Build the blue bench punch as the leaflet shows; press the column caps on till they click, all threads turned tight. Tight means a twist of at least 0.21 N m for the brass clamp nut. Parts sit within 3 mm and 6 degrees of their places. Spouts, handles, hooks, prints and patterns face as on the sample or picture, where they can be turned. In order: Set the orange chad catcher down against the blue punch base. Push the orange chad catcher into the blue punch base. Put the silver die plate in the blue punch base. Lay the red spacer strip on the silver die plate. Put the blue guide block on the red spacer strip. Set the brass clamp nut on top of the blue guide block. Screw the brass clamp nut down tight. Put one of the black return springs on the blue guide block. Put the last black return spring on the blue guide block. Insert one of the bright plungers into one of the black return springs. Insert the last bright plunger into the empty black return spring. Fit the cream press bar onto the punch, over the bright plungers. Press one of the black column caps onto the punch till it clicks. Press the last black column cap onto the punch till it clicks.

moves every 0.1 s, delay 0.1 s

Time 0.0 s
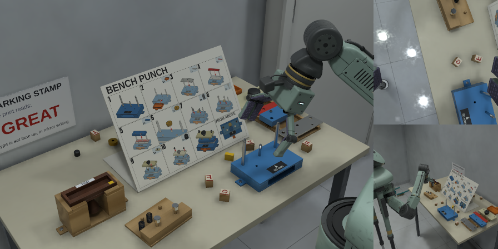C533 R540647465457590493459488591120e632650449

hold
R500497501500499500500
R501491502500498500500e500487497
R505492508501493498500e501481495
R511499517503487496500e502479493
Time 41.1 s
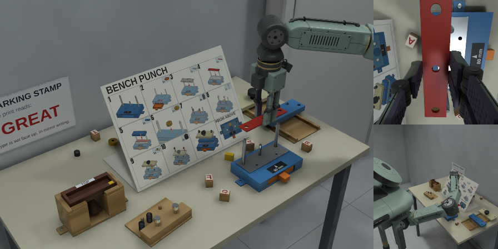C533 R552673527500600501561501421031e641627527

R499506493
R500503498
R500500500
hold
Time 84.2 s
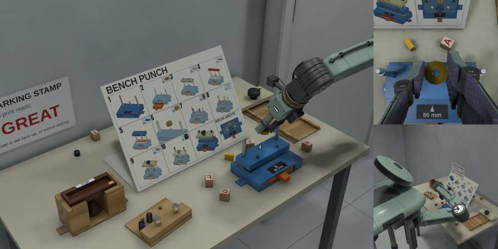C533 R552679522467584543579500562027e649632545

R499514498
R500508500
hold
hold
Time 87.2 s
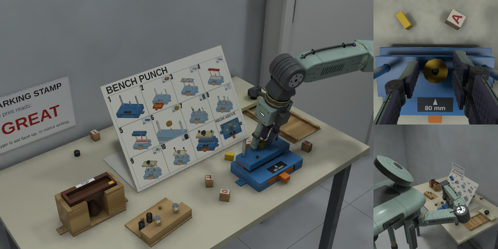C533 R551690522486598517578500562041e643639547

R499502501488500490500
R500501500491500493500
R500501500494500496500
R500500500497500498500
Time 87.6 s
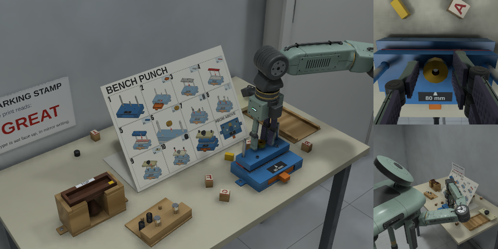C533 R551690523499600501578500562041e637642548

hold
R500500500
hold
R500500500500500500478
hold
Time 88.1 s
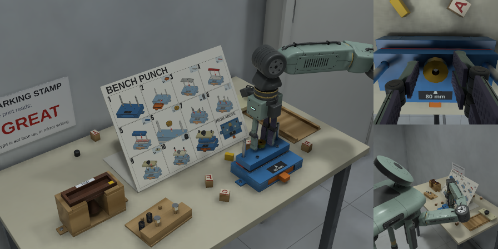C533 R551691523500600500578500562041e637643548

hold
hold
hold
hold
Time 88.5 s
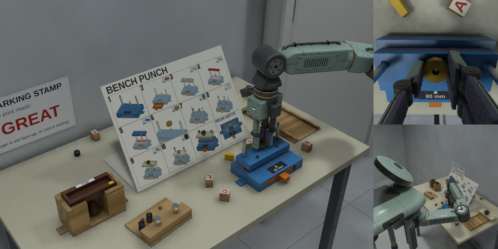C533 R551690523500600500578500562028e637643548

hold
hold
hold
R500501501
R500503501500502500500
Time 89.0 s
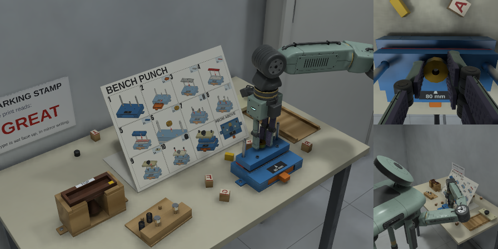C533 R551690523500600500578500562027e637643548

R500503501500510500500e501495499
R500503501500521500500
R500503500500538500500e502488497
R500503501500553500500
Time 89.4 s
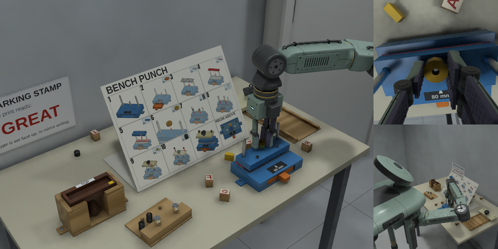C533 R551691523500600500589500545027e637641548

R500503501500560500500e503482495
R500502501500563500500
R500502501500563500500e502480494
R500502501500564500500e501490497
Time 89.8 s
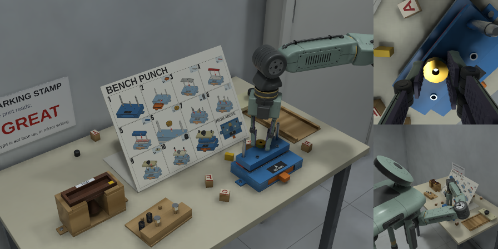C533 R551691523500600500594500466027e638634546

R500502501500563500500e501497499
R500502501500563500500
R499502501500562500500e499503501
R499502501500564500500
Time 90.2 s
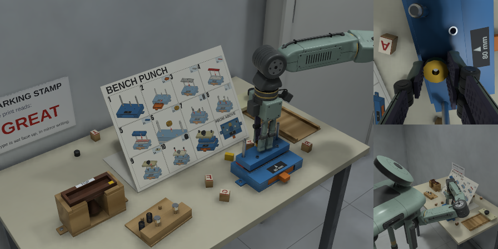C533 R551691523500600500534500406027e638631545

R499502501500563500500e500505502
R500502501500562500500
R500502501500563500500e501499500
R500502501500564500500e501499500
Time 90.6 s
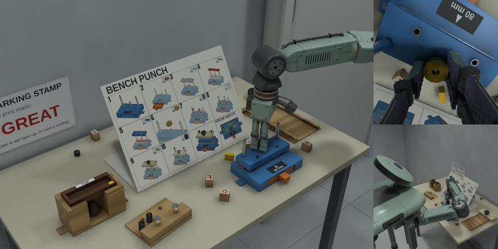C533 R551691522500600500450500414027e638632545

R500502501500563500500
R500502501500562500500e501503501
R500502501500562500500
R500501501500563500500e500506502
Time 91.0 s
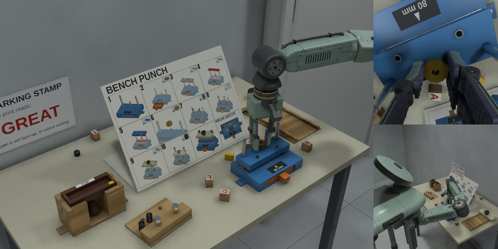C533 R551691522500600500401500484027e638631545

R500501501500562500500
R500501501500561500500
R500501501500549500500
R500501501500533500500
